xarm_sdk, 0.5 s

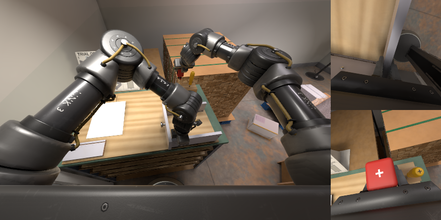R 780 -96 1107, 63 10 -77, 14 -99 -1, 42. L 355 -71 955, 0 0 -100, -99 -15 0, 15. Base. Head 0 52. Camera 126 0 1514, 61 0 -79, 0 -100 0
right.set_servo_cartesian([780.1, -96.2, 1107.5, -179.6, -39.9, 8.0])
right.set_gripper_position(323)
left.set_servo_cartesian([355.0, -71.3, 954.7, 179.9, 0.2, -81.4])
left.set_gripper_position(114)
base.move(0.0, 0.0, 0.0)
head.move(0.0, 52.1)

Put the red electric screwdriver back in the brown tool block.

right.set_servo_cartesian([779.3, -96.6, 1052.2, -179.7, -39.8, 8.1])
right.set_gripper_position(246)
left.set_servo_cartesian([354.9, -71.8, 954.6, 180.1, -0.4, -81.4])
left.set_gripper_position(2)
